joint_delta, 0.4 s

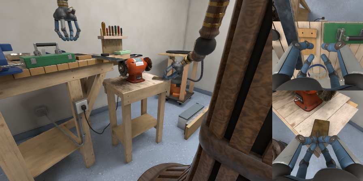R joints 44 14 17 68 44 -88 34, 549 -573 782, 60 44 -67, 3 -85 -53, 15, tips 0 -17 179, 17 0 179, 0 17 179, -17 0 179. L joints 10 75 -69 45 64 -93 -6, 895 103 1124, 0 0 -100, -80 60 0, 44, tips 0 31 179, 32 0 179, 0 -32 179, -31 0 179. Torso joints 530. Base. Camera -87 421 1123, 67 -64 -39, -69 -72 -1

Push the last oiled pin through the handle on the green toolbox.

R496495499522502490515499i500500500m500500500r500500500 L500500500500500500500499t500500500i500500500m500500500r500500500 B500500500
